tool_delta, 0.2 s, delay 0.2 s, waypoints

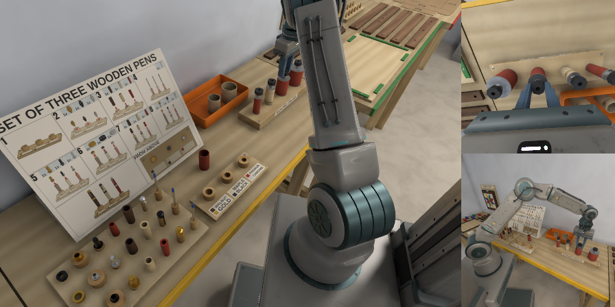R 209 517 873, 0 100 1, -67 0 -75, 27. Base. Camera 1495, 4 73 68, 100 -5 0

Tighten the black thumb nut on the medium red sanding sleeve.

R501500499500500501513
